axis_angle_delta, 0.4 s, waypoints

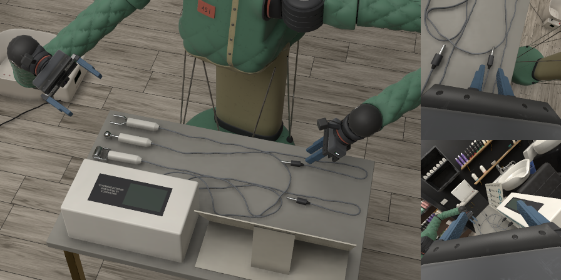R 716 -110 331, 20 97 -12, 88 -23 -42, 110. L 426 424 53, 18 -58 -80, -95 -30 0, 27. Camera 1683 738 1595, -58 -29 -76, -44 90 -1

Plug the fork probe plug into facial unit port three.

right position: 0.1 0.1 0.0; rotation: 0.68 0.55 0.49 0.1
left position: 1.2 -3.2 -3.7; rotation: 0.25 -0.07 -0.97 1.0
